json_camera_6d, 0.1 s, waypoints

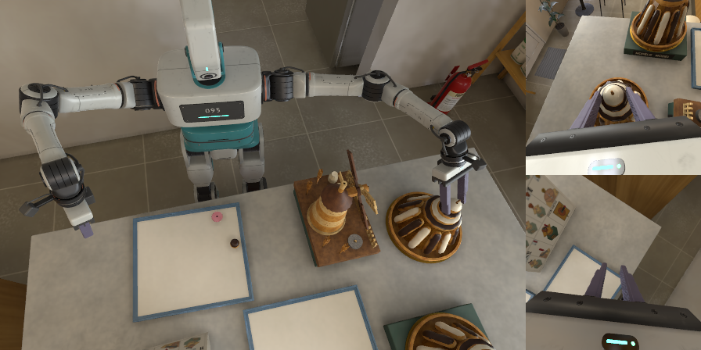R -490 144 915, -22 57 79, -58 -73 36, 32. L 607 93 1058, 29 81 51, -85 47 -25, 59. Base. Camera 1204, 2 -45 -89
{"right": {"position": [-0.490, 0.144, 0.915], "rotation": [-0.781, 0.382, -0.495, -0.583, -0.729, 0.358], "gripper": 0.032}, "left": {"position": [0.607, 0.093, 1.058], "rotation": [0.440, 0.364, -0.821, -0.849, 0.466, -0.249], "gripper": 0.059}, "base": [0.000, 0.000, 0.000]}

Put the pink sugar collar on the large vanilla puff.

{"right": {"position": [-0.490, 0.144, 0.915], "rotation": [-0.780, 0.381, -0.495, -0.584, -0.729, 0.358], "gripper": 0.032}, "left": {"position": [0.602, 0.084, 1.051], "rotation": [0.444, 0.375, -0.814, -0.851, 0.462, -0.251], "gripper": 0.059}, "base": [0.000, 0.000, 0.000]}
